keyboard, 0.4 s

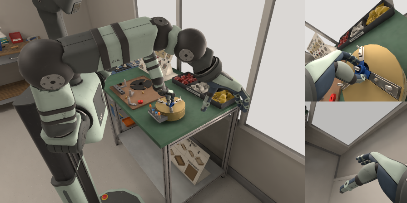R 164 304 425, 0 100 0, 100 0 6, 81, tips 13 -10 103, 18 89 104, 3 89 105, -11 90 102. L 64 673 1019, 8 100 1, -44 5 -90, 36, tips 13 -15 104, 19 -63 105, 6 -64 105, -8 -34 55. Base. Camera 762, -4 54 84, 100 7 0

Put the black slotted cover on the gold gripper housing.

L> r17
